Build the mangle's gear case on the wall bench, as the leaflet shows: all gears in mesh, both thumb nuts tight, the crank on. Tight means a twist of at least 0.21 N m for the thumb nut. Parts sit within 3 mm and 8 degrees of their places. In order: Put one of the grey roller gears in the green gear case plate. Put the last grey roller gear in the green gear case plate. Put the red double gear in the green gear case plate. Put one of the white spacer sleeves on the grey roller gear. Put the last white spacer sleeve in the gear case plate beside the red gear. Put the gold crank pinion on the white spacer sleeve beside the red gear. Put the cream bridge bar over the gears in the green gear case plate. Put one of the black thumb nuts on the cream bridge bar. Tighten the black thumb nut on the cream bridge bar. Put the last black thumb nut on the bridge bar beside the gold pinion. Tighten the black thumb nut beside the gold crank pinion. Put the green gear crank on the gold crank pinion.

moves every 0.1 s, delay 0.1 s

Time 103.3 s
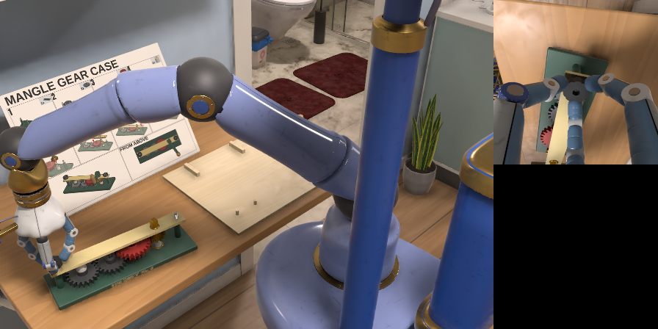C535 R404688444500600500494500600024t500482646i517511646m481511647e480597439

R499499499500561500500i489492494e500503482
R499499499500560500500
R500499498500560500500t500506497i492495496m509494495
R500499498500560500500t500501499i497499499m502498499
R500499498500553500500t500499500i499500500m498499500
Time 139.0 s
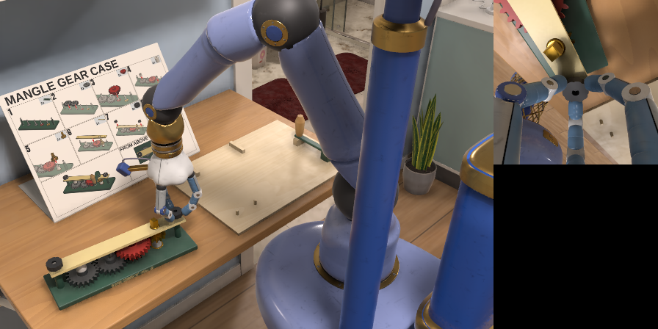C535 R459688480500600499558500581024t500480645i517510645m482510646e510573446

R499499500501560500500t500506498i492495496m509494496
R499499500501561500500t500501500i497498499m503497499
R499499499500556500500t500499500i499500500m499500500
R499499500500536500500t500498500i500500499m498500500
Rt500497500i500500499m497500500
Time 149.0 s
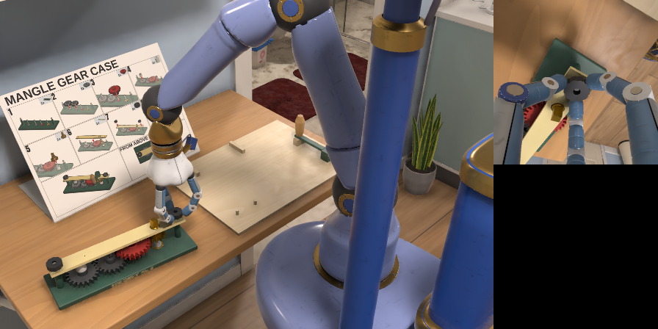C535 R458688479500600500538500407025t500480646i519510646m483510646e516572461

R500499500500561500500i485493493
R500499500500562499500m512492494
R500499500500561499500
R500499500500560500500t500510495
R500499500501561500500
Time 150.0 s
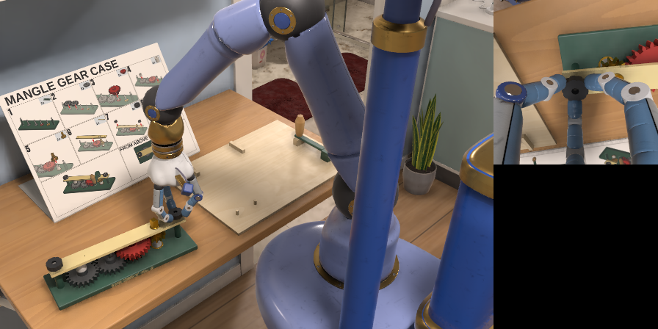C535 R459689480500600500407500536024t500479646i517510646m483508646e513572453

R499499499500561500500
R499499499500561499500
R499499500500560499500
R499499499500560500500
R499499499501560500500
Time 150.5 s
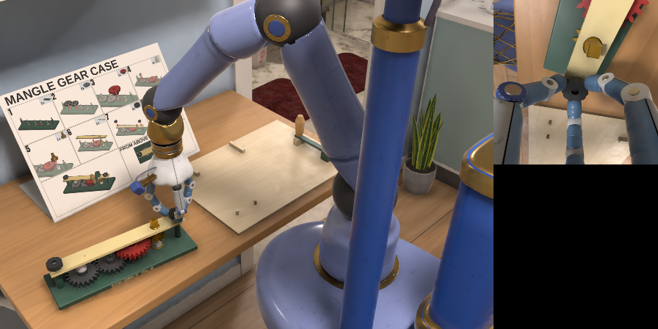C535 R459689480500600500481500598024t500479646i516510646m482508647e511573449

R499499499500561500500e494502486
R499499499500561500500
R499499499500560500500
R499499500500561500500
R499499500500560500500t500505498i493495497m508495496
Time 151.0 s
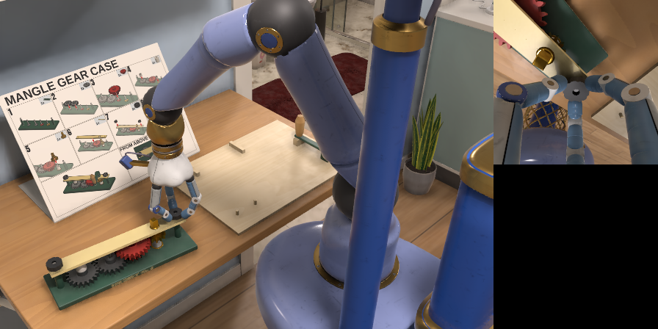C535 R459689480500600499580500560024t500481646i517511646m482510647e508574442

R499499499500561500500t500501500i499499500m501499500
R499499499501549500500t500499500i500501500m499500500
R499500500501527500500t500498500i500501499m498500500
Rt500497500i500501499m498500500
R500500500t500497500i500501499m497501500
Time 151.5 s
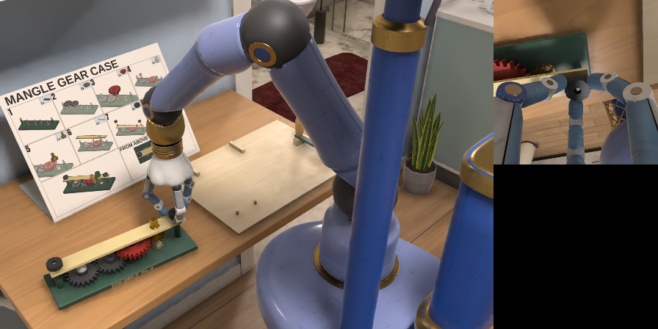C535 R458689480500600500599500486029t500479646i520512647m480511647e506575438

Ri501501500
R500500500500495500500
R500499500500475500500
R500498500500454500500
R501497500500443500500
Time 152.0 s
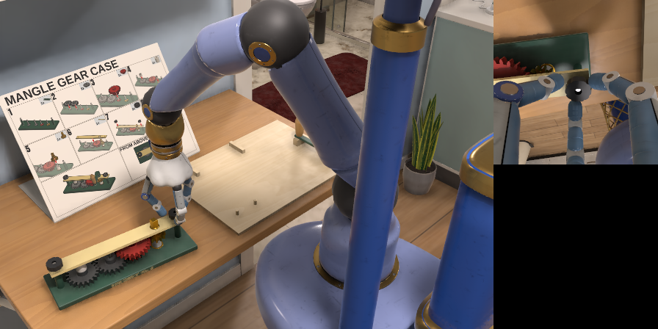C535 R458688479500600500600500510033t500477646i521513647m478512647e508574440

R501497501500440500500m499501500
R501498500500440500500t500499501i501500500
R500499500500441500500t500498501
R500500500499440500500
R500500500499441500500i501500500m500500499
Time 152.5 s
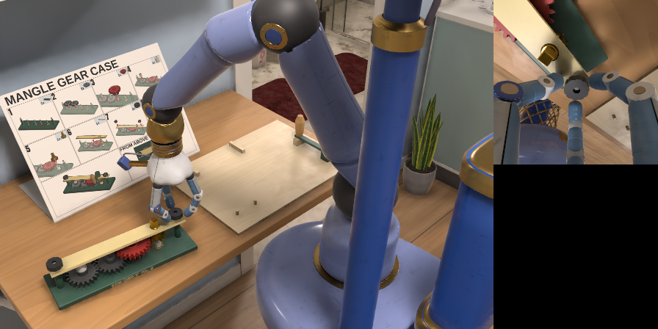C535 R458687479500600500537500593035t500475647i521513647m477513647e511572447

R500500501500441500500t500499500
R500500500500441500500
R500500500500440500500
R501500500499440500500e503499506
R501500500499440500500
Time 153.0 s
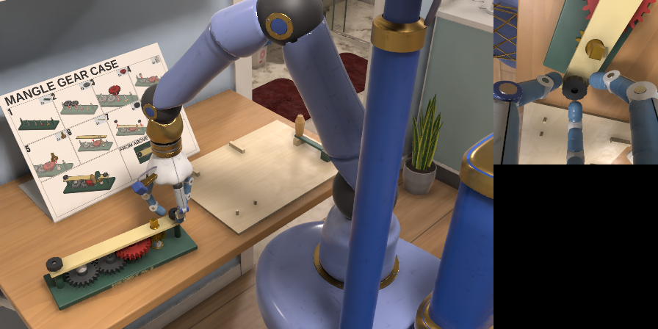C535 R458688479500600500434500575036t500474647i522513647m477513646e513572451

R500500500500440500500
R500499501500441501500
R500499500499441500500
R500500500500441500500
R500500500500441500500
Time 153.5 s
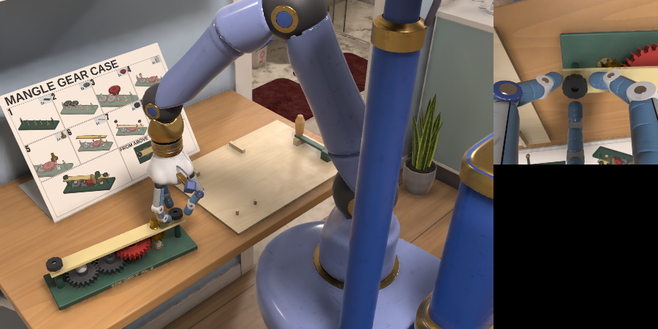C535 R458687479500600500403500476036t500474647i522513647m477513646e515572455

R500500500500440500500
R500500501500440500500
R500500500499441500500
R501500500499441500500
R501501500500441501500e502500505
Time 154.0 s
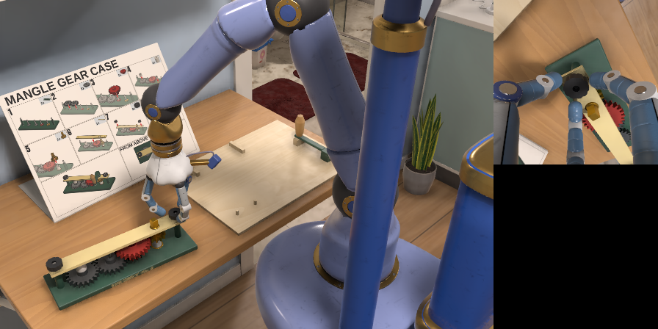C535 R458688479500600500477500403036t500474647i522513647m477513646e516572460

R500502500500440501500t500503500i498498500m502499500
R500502500500440500500t500505500i496497500m504498500
R500502501500443500500t500505500i496497500
R500501501500460500500t500505500i495498500m504498500
R500500500t500505500i499500500m504498500
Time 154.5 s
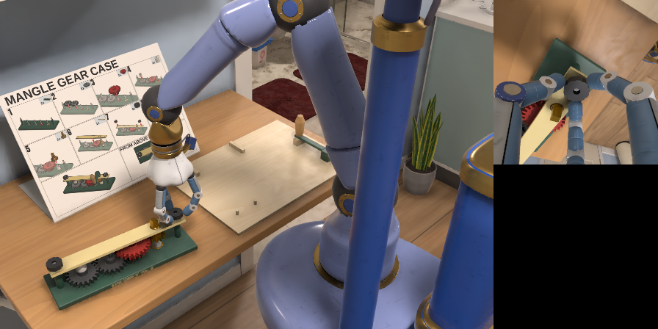C535 R458689480500600500573500431028t500479647i520511647m480511646e517572464

R500500499500516500500t500503499i496498498m503499499
R500500499500544500500t500506497i491494495m509496496
R501500500500558500500t500510495i485491492m513493493
R500500500500561500500t500511495i484493493
R500499500500561500500t500510495
